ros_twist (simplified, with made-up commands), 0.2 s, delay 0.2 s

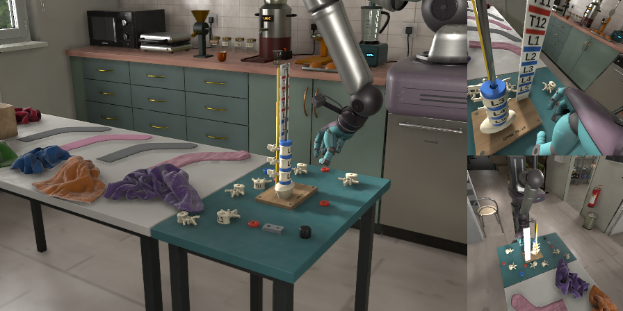R 370 -145 99, 27 17 -95, 54 -84 1, 27, tips 16 17 106, 17 76 107, 6 43 75, -10 40 66, -21 39 59. Base. Camera -64 1127 561, 45 -83 -32, -88 -47 -1

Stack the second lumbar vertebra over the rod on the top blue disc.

twist: {linear: {x: -0.068, y: -0.183, z: -0.085}, angular: {x: -0.02, y: 0.03, z: 1.09}}
gripper: {position: 0.027}
thumb: {thumb_x: 0.000, thumb_y: 0.000, thumb_z: 0.000}
index: {index_x: 0.000, index_y: 0.000, index_z: 0.000}
middle: {middle_x: 0.000, middle_y: 0.000, middle_z: 0.000}
ring: {ring_x: 0.000, ring_y: 0.000, ring_z: 0.000}
little: {little_x: 0.000, little_y: 0.000, little_z: 0.000}
cmd_vel: {linear: {x: 0.000, y: 0.000}, angular: {z: 0.00}}
